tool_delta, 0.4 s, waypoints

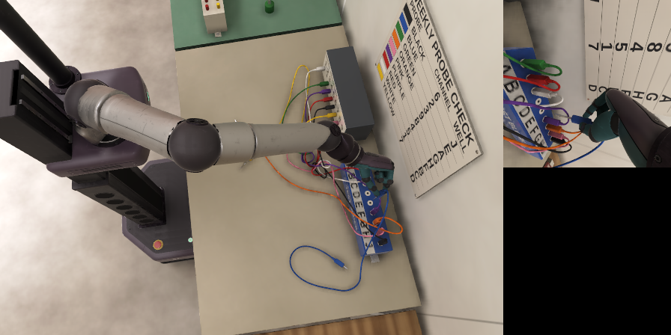R 294 986 270, 27 64 -71, 94 -1 35, 1, tips 15 36 124, 16 59 125, 6 45 62, -10 42 56, -22 42 51. Base. Camera 1168, -5 94 33, 100 5 0

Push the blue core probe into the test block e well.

R528500519501495499499t503526489i505475489m500500500r500500500l500500500 B500500500
